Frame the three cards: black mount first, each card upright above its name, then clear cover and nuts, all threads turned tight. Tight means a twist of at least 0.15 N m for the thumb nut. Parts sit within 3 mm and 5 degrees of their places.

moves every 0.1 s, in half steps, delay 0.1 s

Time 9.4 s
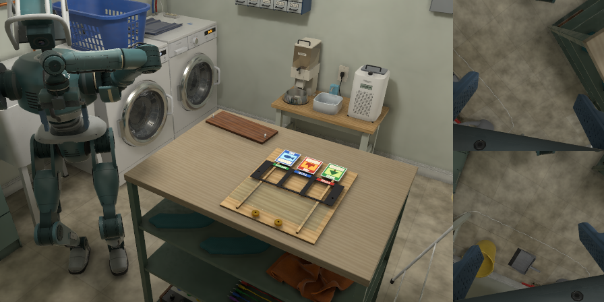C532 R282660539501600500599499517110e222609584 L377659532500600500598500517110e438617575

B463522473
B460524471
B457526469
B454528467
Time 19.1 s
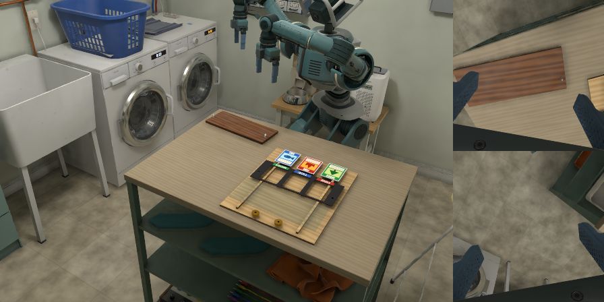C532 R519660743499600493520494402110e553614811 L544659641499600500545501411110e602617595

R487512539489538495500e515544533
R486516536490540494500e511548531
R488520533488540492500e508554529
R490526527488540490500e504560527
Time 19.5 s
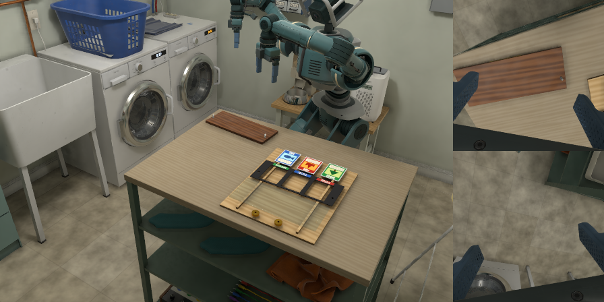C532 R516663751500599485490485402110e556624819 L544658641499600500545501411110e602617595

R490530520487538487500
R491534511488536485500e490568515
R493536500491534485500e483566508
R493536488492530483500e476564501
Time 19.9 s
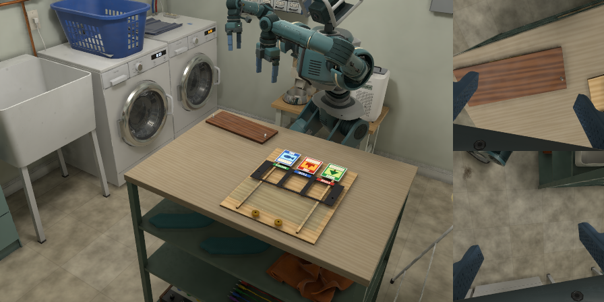C532 R514669754505596474461478411110e555639824 L544658641499600500545501411110e602617595

R494534480494526484500e465560492
R493534470496524483500
R494530461500522486500e455552478
R497526456503518488500e448544469
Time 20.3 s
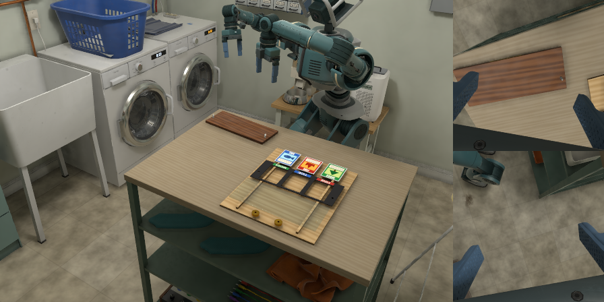C532 R513677748511594469441481421110e548653822 L544658641499600500545501411110e602617595

R498520451505514489500e449528465
R498516451508512491500e450516463
R499512450512512493500e449508458
R500508452514512497500e451500457
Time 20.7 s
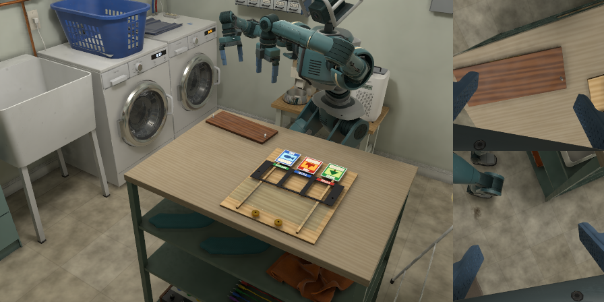C532 R512681737515595473432490427110e537660815 L544659641499600500545500411110e602617595

R500504455514510500500e456492458
R500500460517510504500e459486457
R500498462516510505500e463480457
R500498467515508507500e468478461
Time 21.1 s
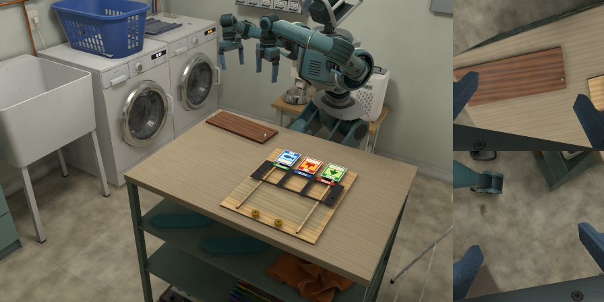C532 R512681728512598484426498433110e527658804 L544658641499600500545500411110e602617595

R498498473513508509500e475476465 Le499498502
R497496479513508509500e481476471
R498494485513506509500e484474473
R499494487511506509500e488476478
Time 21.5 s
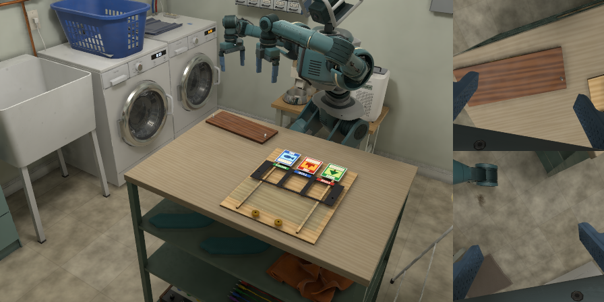C532 R512681722506600494422500437110e521653797 L544659641499600500545500411110e602617595

R498496489507506507500e490484479
R498498492505504503500e493490486
R498498496503502502500e497490493
Re499494497
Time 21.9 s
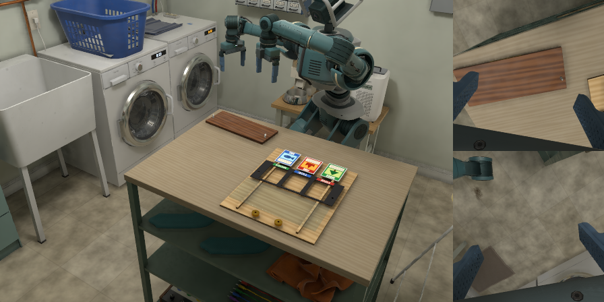C532 R512680720501600500420500440110e519649792 L544658641499600500545500411110e602616595

hold
hold
L502504489500488500500
L504510474500474500500
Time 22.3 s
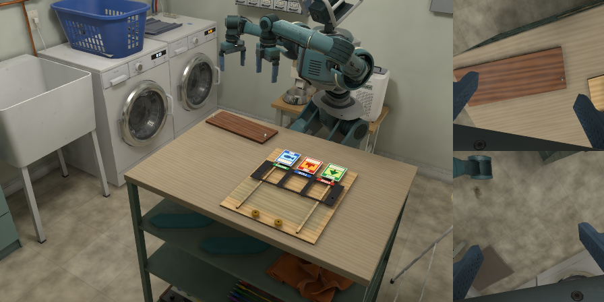C532 R511680720500600500420500440110e519648792 L544659641499600500546500411110e602616595

L510518454500456500500
L514524438500438500500
L516530423500422500500
L519534415500414500500e553514470
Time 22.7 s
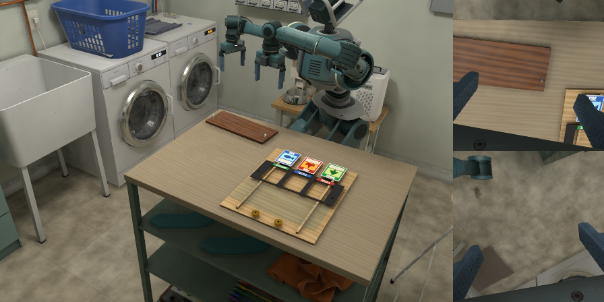C532 R511680720500600500420500440110e519648792 L546663630499600500576501436110e608619591

L519534410500410500500e553514472
L518532412500410500500e548518476
L518536412500410500500e545520479
L518536412498410499500e542520482
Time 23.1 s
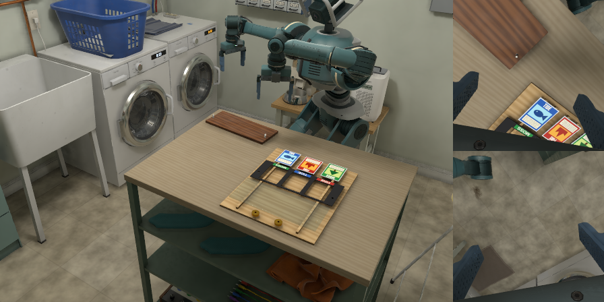C532 R511680720500600500420500440110e519648792 L551671610499600501600501499110e619623584

L519534410498410499500e539520484
L519534410498410499500e536522485
R501500498 L518534412500410500500e532520487
L518534412500408500500
